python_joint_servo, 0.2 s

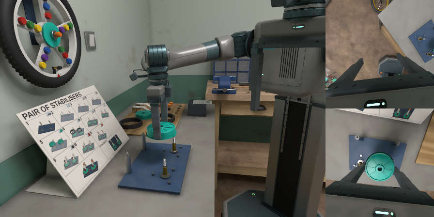R joints 79 28 -76 97 82 -100 112, 617 -118 139, -2 0 -100, -70 -72 1, 103. L joints 107 52 -89 107 104 -100 71, 563 301 304, 0 0 -100, 26 -97 0, 128. Torso joints 678. Base. Camera 978 519 442, -48 -83 -29, -86 51 -4
right.servo_j([1.380, 0.487, -1.323, 1.695, 1.430, -1.752, 1.948])
right.gripper.move(0.103)
left.servo_j([1.866, 0.906, -1.560, 1.868, 1.811, -1.747, 1.244])
left.gripper.move(0.128)
torso.move(0.678)
base.move(0.000, 0.000, 0.000)

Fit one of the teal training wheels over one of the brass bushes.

right.servo_j([1.403, 0.311, -1.345, 1.498, 1.396, -1.728, 1.926])
right.gripper.move(0.093)
left.servo_j([1.866, 0.906, -1.560, 1.868, 1.812, -1.747, 1.244])
